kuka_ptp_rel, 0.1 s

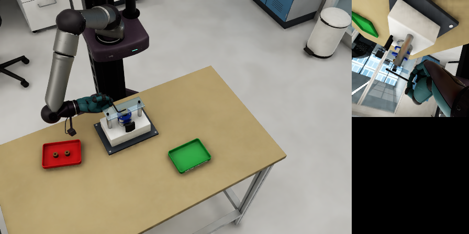R joints 41 57 -4 82 51 115 39, 454 -126 177, 8 86 51, -16 52 -84, 0, tips 19 38 106, 20 52 108, 7 44 67, -10 42 59, -21 41 54. Torso joints 672. Base. Camera 1347 -325 1255, -52 29 -80, 43 90 5

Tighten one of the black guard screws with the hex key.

GRIP(0.3)
